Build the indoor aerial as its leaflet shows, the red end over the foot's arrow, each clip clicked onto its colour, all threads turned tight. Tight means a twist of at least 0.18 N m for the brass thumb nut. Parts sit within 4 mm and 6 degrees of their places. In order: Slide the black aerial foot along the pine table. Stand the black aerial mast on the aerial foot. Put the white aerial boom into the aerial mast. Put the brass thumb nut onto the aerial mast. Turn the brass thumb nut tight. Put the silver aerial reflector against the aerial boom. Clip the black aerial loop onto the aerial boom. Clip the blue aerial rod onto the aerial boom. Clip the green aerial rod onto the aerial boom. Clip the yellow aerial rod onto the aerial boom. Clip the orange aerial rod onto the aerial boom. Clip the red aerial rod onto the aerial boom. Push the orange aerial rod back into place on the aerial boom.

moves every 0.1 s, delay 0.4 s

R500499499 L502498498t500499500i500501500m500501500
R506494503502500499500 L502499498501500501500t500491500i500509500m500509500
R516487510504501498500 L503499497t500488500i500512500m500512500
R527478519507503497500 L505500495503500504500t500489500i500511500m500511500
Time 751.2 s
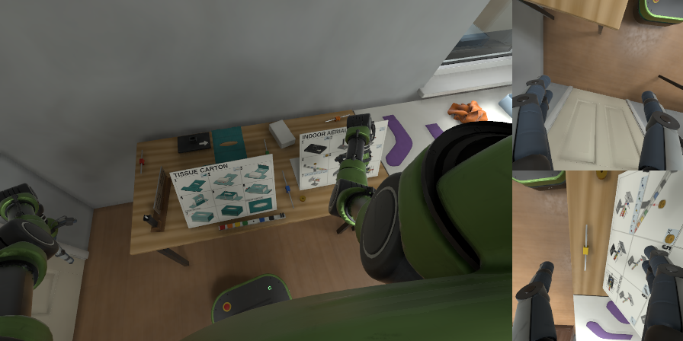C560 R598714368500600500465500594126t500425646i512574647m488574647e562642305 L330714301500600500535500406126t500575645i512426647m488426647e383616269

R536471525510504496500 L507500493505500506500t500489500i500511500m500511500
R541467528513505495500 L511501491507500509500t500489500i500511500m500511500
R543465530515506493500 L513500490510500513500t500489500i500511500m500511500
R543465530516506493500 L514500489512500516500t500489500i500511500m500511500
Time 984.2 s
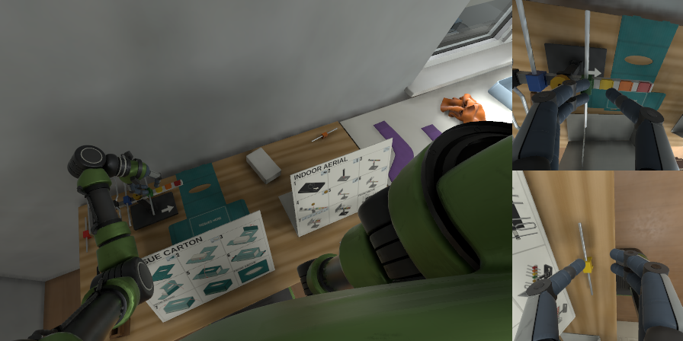C560 R613718302495599511535512407036t500473645i512526647m488526646e539655259 L405689341506600503592493538023t500521645i512481647m488481646e424647257

L498509498
L497512497m500498501
L496514497
L495515496i500494502m500494503
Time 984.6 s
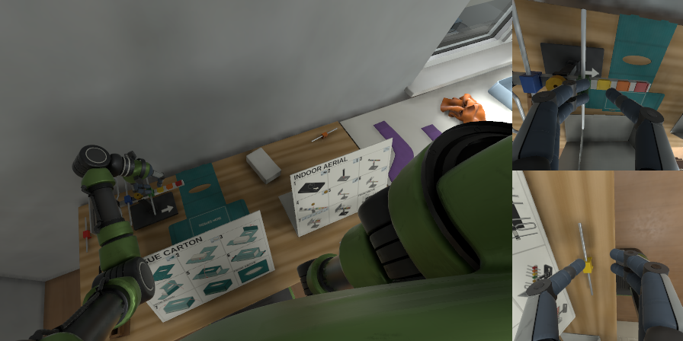C560 R613718302495599511535512407036t500473645i512526647m488526646e538655259 L406690342506600503592494538023t500521645i512481647m488481646e424647257

L495515496i500491504m500491504
L495516496i500489505m500488505
Li500486506m500486506
Li500483507m500483507
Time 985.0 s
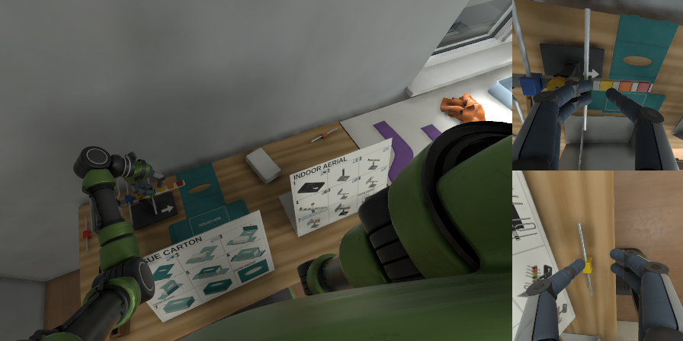C560 R612718303495599511535512407036t500473645i512526647m488526646e538655260 L405691343506600503592494538018t500521645i512486644m488486644e424647258

Li500481507m500480508
Li500478508m500478508
Li500476508m500476509
Li500475508m500474509
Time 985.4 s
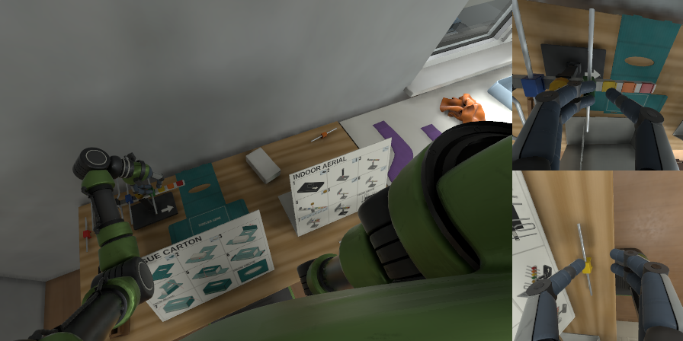C560 R612718303495599511535512407036t500473645i512526647m488526646e537655260 L404692343505600503592494538014t500521645i512490642m488490642e423647258

R496494501i500499500m500499500 L498513498i500473508m500472509
R493485502 L500509498i500472507m500471508
R483481504 L502504499i500471507m500470508
R469484508 L502499499i500471506m500470506
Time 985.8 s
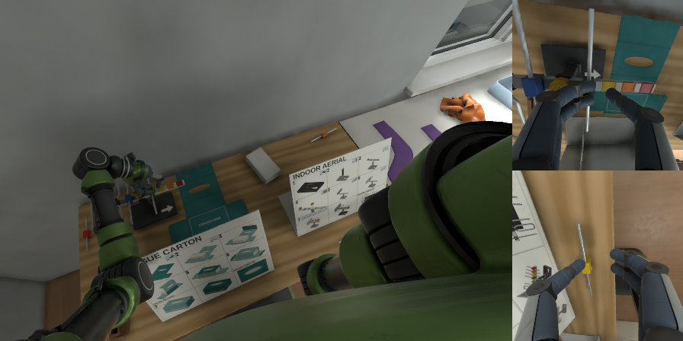C560 R612718303495599511535512407036t500473645i512526647m488526646e537655260 L404692343505600503592494538015t500521645i512489643m488489643e423647258

R463495509 L501498499i500475504m500474505
R470508508 L496497497
R483514505 L493495496i500484502m500482502
R493512502 L493489495i500493500m500488500
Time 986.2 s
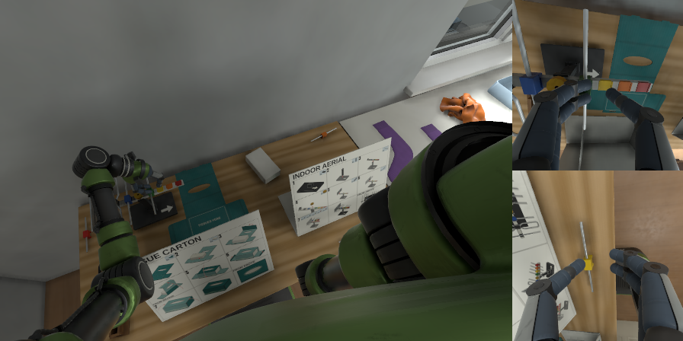C560 R610715303495599511535512407035t500473645i512525647m488525646e535655260 L405690343505600503592494538023t500521645i512481647m488481646e423647258

R498507500 L496479496i500512498m500500499
L497469496502499501500i500519496m500517497
L492466490505496503500i500518496m500519496
L482466480508492506500m500515497
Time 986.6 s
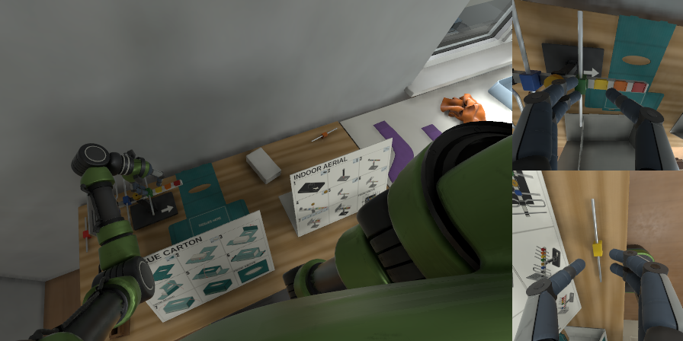C560 R602715306496599511535512407035t500473645i512525647m488525646e529654256 L406688342505600502592494538041t500521645i512460651m488465651e424647258

L473471470511489508500i500505499
L468479464512488510500
L466487462513488510500
L466493462513488511500
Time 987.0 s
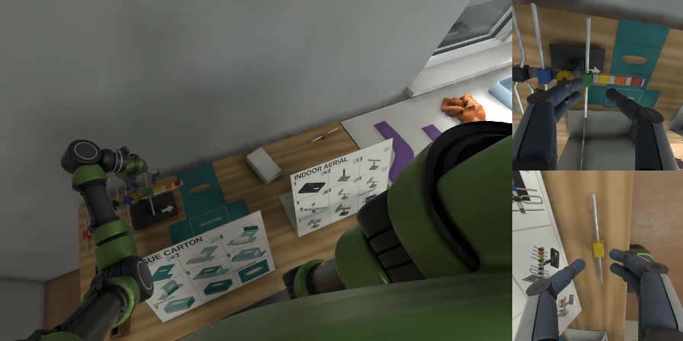C560 R602717306495599511535512407035t500473645i512525647m488525646e529654255 L404680341505600505592494539030t500521645i512475648m488472649e424647257

L465495461513487511500
L464496461513487510500
L467497464511489509500
L472498470508492507500
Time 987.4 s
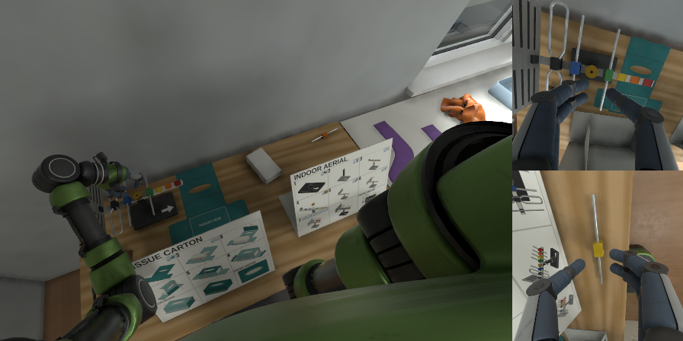C560 R602717306495599511535512407035t500473645i512525647m488525646e529654256 L394672331494598518587496550024t500521645i512480646m488479647e426651246

L480499479505495505500
L489499488
hold
L499499498
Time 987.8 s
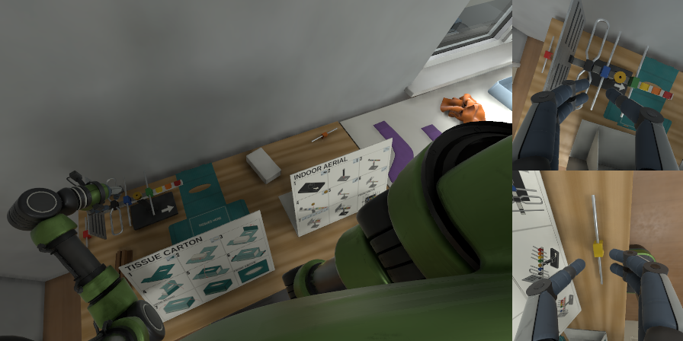C560 R601717306495599511535512407035t500473645i512525647m488525646e529654256 L382671319480593530579497561024t500521645i512480646m488479647e432654233

hold
hold
hold
R500500499
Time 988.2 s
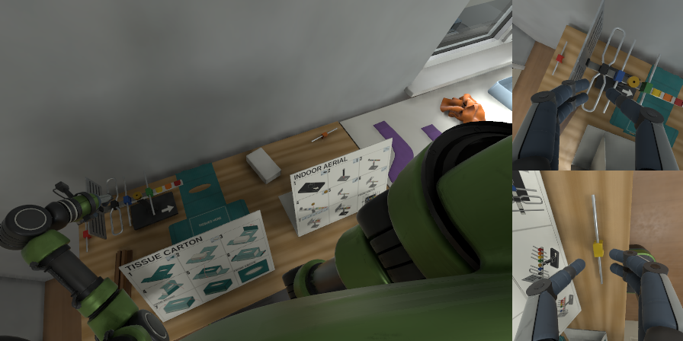C560 R602717306495599511535512407035t500473645i512525647m488525646e529654256 L377671315475591533577498564024t500521645i512480646m488479647e434655230

R499500499
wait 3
R501508500
R501516500
R501525501
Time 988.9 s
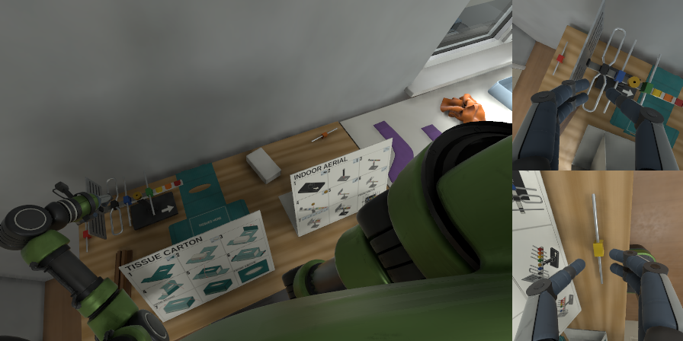C560 R601717306495599511535512407035t500473645i512525647m488525646e529654256 L376671314475591533576498564024t500521645i512480646m488479647e434655230

R501528502t500504500i500497500m500497500
R500525502t500503499i500497499m500498499
R500520501t500503500i500497500m500497500
R500512500t500502500i500497500m500498500
Rt500501500i500499500
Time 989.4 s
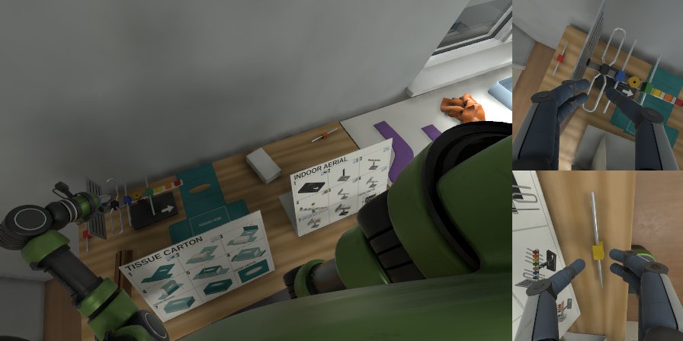C560 R601722306495599511535512407035t500473645i512525647m488525646e530654256 L376671314475591533576498564024t500521645i512480646m488479647e434655230

Rt500503499i500498499m500498499
Rt500503500i500496500m500497500
Rt500504500i500495500m500496500
Rt500503501m500497501
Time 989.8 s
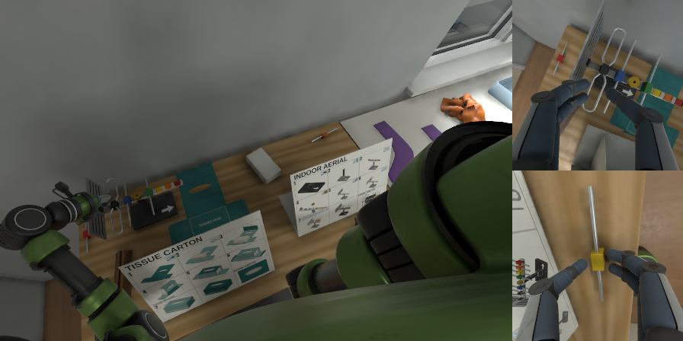C560 R601729307495599511535512407028t500477645i512522647m488523646e532654256 L376671314475591533576498564024t500521645i512480646m488479647e434655230

Rt500504500i500495500m500496500
Rt500504500m500496500
Rt500501500i500499500m500499500
Rt500503499i500498499m500498499
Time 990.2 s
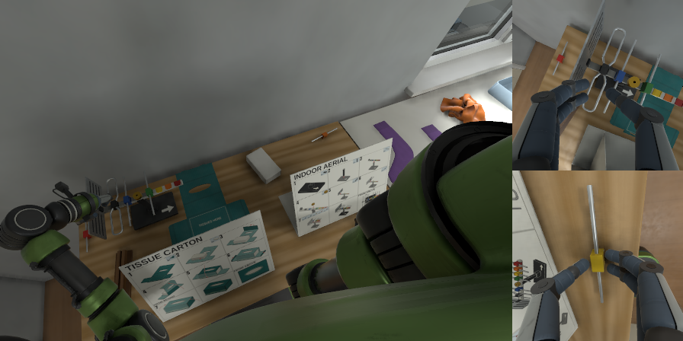C560 R601729307495599511535512407022t500480645i512518646m488520646e532654256 L376671314475591533576498564024t500521645i512480646m488479647e434655230

Rt500506498i500495498m500496499
R501498499t500508497i500494498m500495498
R501492499i500494498
R501485498t500507497i500493497m500494498
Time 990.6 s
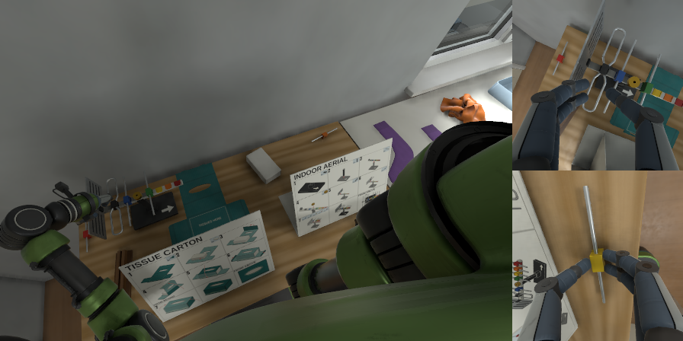C560 R601729307495599511535512407016t500483646i512515647m488517647e532654256 L376671314475591533576498564024t500521645i512480646m488479647e434655230

R501483497
R501484497
R501489498i500493498
R500494499501500500500
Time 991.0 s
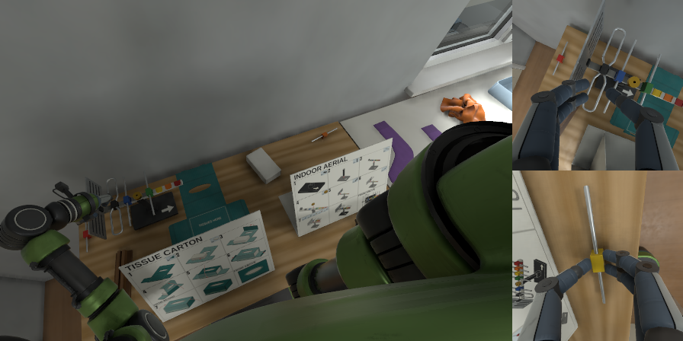C560 R601729307495599511535512407014t500484645i512515646m488516646e532654256 L376671314475591533576498564024t500521645i512480646m488479647e434655230

hold
hold
hold
R492488504499497501500
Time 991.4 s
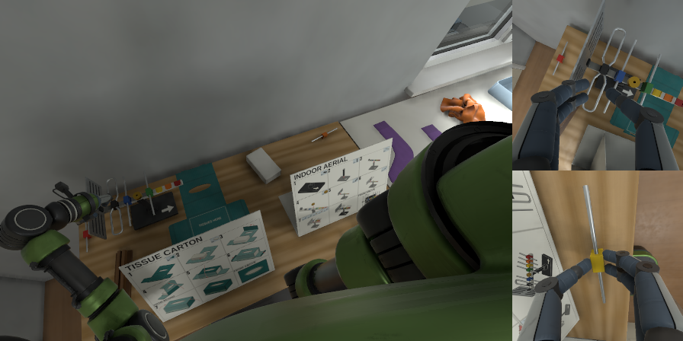C560 R602724306496599511535512407014t500485644i512515646m488516646e530654256 L376671314475591533576498564024t500521645i512480646m488479647e434655230

R482477509499493502500
R470463515498489503500
R461456518498486504500
R456450519497484504500
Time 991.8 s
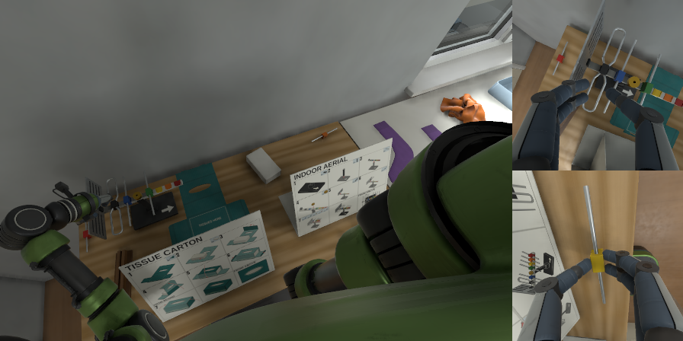C560 R601723306496599512535513407014t500485644i512515646m488516646e530654256 L376671314475591533576498564024t500521645i512480646m488479647e434655230

R455448518498484503500
R455446516498484502500
R454446514499485502500
R454445513499486502500
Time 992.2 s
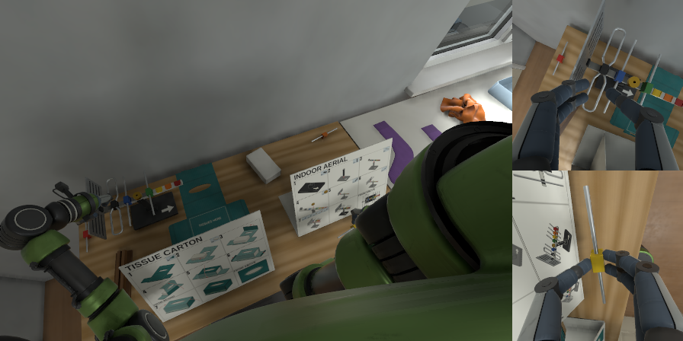C560 R592711312491599509546512412014t500485644i512515646m488516646e528653253 L376671314475591533576498564024t500521645i512480646m488479647e434655230

R453446512500486502500
R453447512501486501500
R451448511502486501500
R449450511502487501500
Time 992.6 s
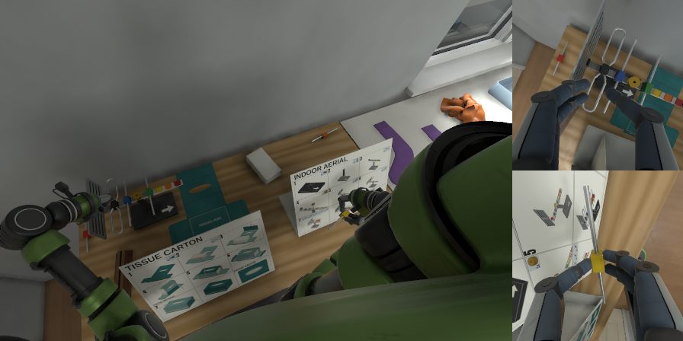C560 R577694317489599504561510421014t500485644i512515646m488516646e528653247 L376671314475591533576498564024t500521645i512480646m488479647e434655230

R446453511503486502500
R443457512503485503500
R440462513502484504500
R437470514501483504500
